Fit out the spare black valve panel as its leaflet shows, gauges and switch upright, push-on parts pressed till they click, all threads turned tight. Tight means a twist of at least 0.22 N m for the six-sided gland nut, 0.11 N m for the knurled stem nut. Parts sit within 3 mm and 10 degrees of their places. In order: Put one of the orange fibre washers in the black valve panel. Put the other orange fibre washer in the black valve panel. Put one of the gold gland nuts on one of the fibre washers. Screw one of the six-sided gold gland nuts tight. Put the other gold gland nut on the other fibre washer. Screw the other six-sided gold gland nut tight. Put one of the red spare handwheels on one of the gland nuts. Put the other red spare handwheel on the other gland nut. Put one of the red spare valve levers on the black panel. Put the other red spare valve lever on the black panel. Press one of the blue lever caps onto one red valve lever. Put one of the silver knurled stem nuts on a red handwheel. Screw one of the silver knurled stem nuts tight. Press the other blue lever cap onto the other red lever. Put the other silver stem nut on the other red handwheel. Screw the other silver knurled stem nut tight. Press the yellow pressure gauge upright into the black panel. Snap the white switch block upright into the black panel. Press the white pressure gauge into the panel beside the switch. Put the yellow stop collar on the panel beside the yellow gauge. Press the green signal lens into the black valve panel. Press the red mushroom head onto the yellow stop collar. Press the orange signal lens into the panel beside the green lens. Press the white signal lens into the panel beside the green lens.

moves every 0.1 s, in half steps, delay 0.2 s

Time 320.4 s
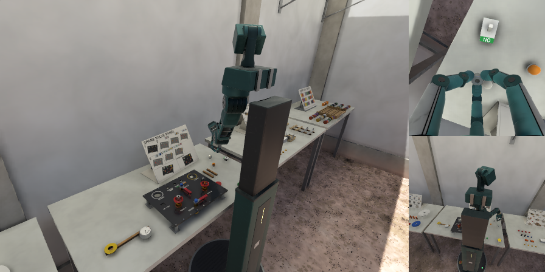C524 R534705637500600501436501423015t500485652i514508652m486508652e533642558

hold
hold
B499500498
B496500493
B492500486
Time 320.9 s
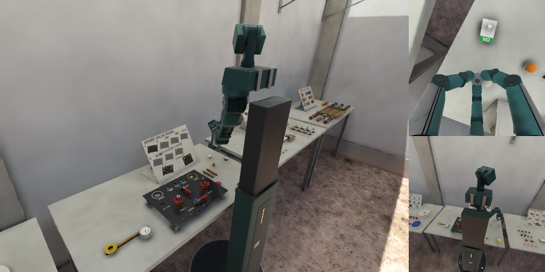C524 R534704637500600500436501423015t500485652i514508652m486508652e533642559

B488500478
R504498498 B483500470
B479501463
B475501456
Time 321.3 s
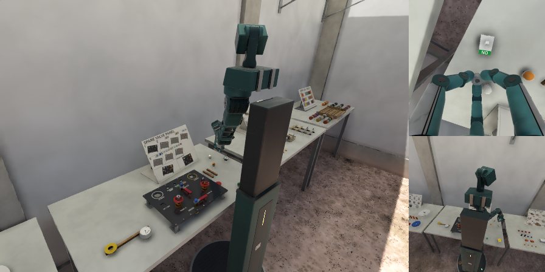C524 R546705635501600500431501427015t500485652i514508652m486508652e540642556

B472501450
R501498498500502500500 B468502444
B465502438
B462502434
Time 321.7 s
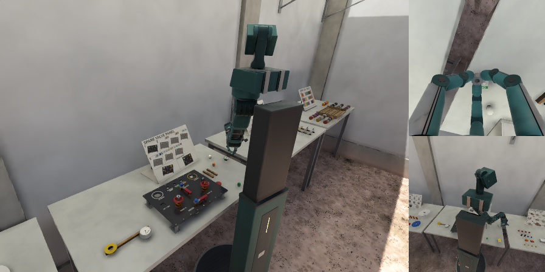C524 R569705627500600500423500436015t500485652i514508652m486508652e552642551

B460503430
R501500498 B458503424
B456503422
B454504420
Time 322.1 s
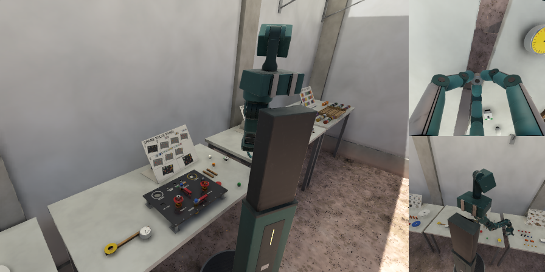C524 R611705605500600500410500457015t500485652i514508652m486508652e578641534

B452504417
R500496497 B452504417
B452504416
B452504416
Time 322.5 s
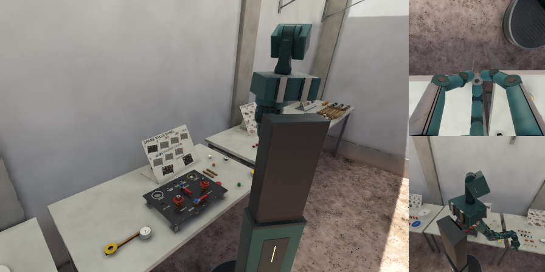C524 R649705572500600500402500480015t500485652i514508652m486508652e599641511

B451504416
B453504418
B454504420
B455504423
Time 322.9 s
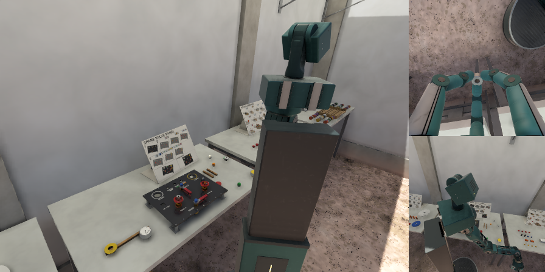C524 R677704529500600500400500505015t500485652i514508652m486508652e613641483

B457503426
B460503430
B463503434
B465503439
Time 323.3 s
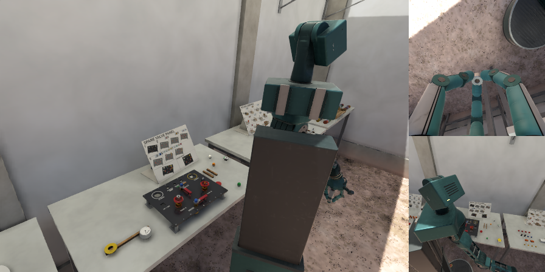C524 R692704486500600500404500527015t500485652i514508652m486508652e620641455

B468502446
R497500503 B472502452
B476502458
B479502464
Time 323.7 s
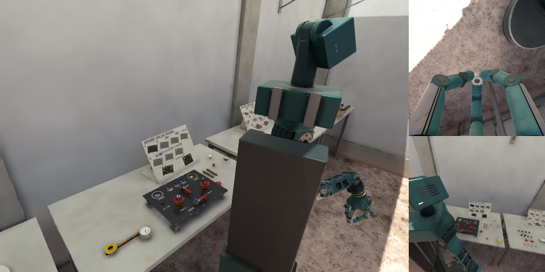C524 R697704452500600500410500543015t500485652i514508652m486508652e621642434

B483501472
B488501479
B492501485
R501502506
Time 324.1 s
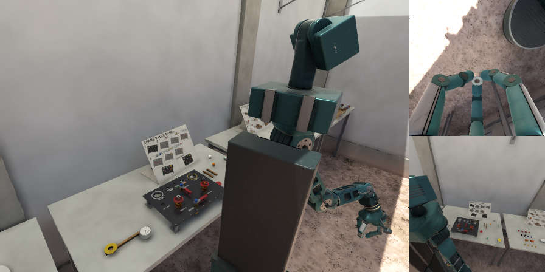C524 R697704435500600500414500551015t500485652i514508652m486508652e620642424

B499501501
B500501512
Rt500509496i487493493m513492492 B500501525
R499498502500498500500 B500501540
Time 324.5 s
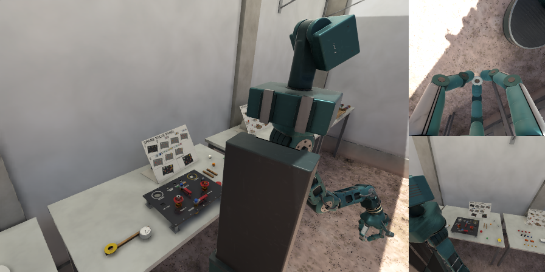C524 R697705433500600500414500551015t500485652i514508652m486508652e619642421

B500501552
B500501561
R499500502 B500501569
B500501574
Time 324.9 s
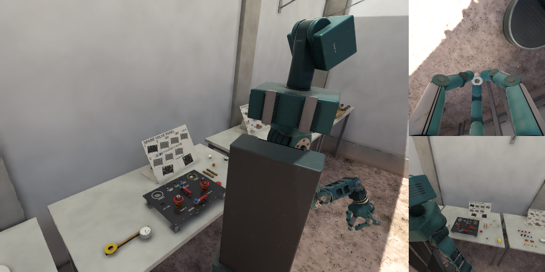C524 R690704451500600500408500539015t500485652i514508652m486508652e616642428

R499500502 B500501576
B500501576
B499501574
B499501570
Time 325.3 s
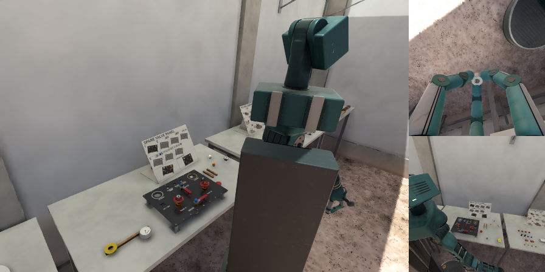C524 R674705478500600500402500518015t500485652i514508652m486508652e606642439

B499501563
B499501554
B499501542
R501500498 B499501530
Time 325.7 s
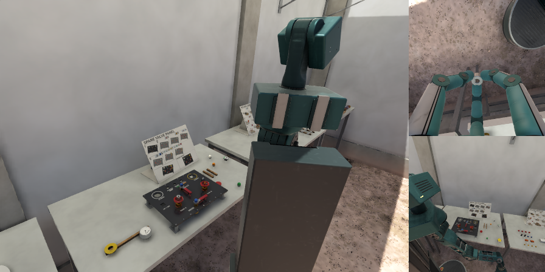C524 R654704499500600500400500498015t500485652i514508652m486508652e595642447

B499501517
R503500497
hold
hold
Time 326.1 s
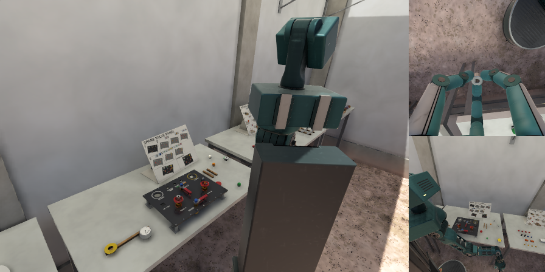C524 R645704505501600500400501491015t500485652i514508652m486508652e590642450

hold
R500500500
hold
hold
